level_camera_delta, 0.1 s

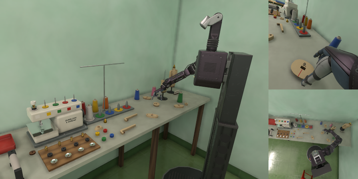R 247 570 1520, -7 92 -39, -99 -2 11, 51, tips 12 -4 105, 12 83 106, 5 37 62, -9 34 56, -18 33 50. Base. Camera 625, 1 30 95, 100 -5 0

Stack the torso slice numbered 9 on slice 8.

R500506497493500501500t500500500i500500500m500500500r500500500l501500499 B500500500
